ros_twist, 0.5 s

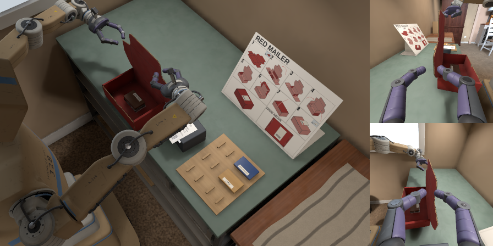R 568 35 1054, 10 94 -32, 100 -8 6, 15, tips 0 -18 144, 0 13 144. L 559 380 938, 33 -93 -17, -94 -34 0, 23, tips 0 21 146, 0 -19 146. Base. Camera 203 -676 1985, 29 45 -84, 84 -55 0

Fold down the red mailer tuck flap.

right_twist: {linear: {x: 0.008, y: 0.031, z: -0.002}, angular: {x: 0.08, y: 0.06, z: -0.06}}
right_gripper: {position: 0.027}
right_thumb: {thumb_x: 0.000, thumb_y: 0.000, thumb_z: 0.000}
right_index: {index_x: 0.000, index_y: 0.000, index_z: 0.000}
left_twist: {linear: {x: 0.001, y: 0.000, z: 0.000}, angular: {x: 0.00, y: 0.00, z: 0.00}}
left_gripper: {position: 0.024}
left_thumb: {thumb_x: 0.000, thumb_y: 0.000, thumb_z: 0.000}
left_index: {index_x: 0.000, index_y: 0.000, index_z: 0.000}
cmd_vel: {linear: {x: 0.000, y: 0.000}, angular: {z: 0.000}}
